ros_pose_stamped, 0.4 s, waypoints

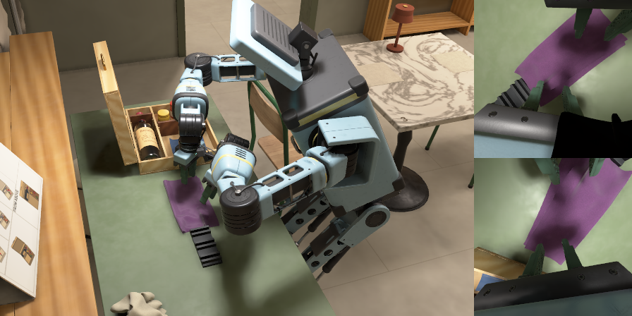R 463 -3 68, 5 0 -100, 61 79 3, 36. L 410 102 66, 38 0 -92, -64 -72 -27, 37. Base. Camera 546 1307 1192, -14 -77 -62, -99 16 3
right_pose: {position: {x: 0.4633, y: -0.0033, z: 0.0679}, orientation: {x: 0.324, y: 0.946, z: 0.008, w: 0.025}}
right_gripper: {position: 0.0355}
left_pose: {position: {x: 0.4100, y: 0.1017, z: 0.0663}, orientation: {x: -0.910, y: 0.367, z: -0.181, w: 0.073}}
left_gripper: {position: 0.0368}
base: {forward: 0.0000, left: 0.0000, turn_left: 0.000}

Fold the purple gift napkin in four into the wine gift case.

right_pose: {position: {x: 0.4911, y: 0.0336, z: 0.0651}, orientation: {x: 0.110, y: 0.993, z: 0.004, w: -0.031}}
left_pose: {position: {x: 0.4097, y: 0.0738, z: 0.0586}, orientation: {x: -0.972, y: 0.131, z: -0.190, w: 0.041}}
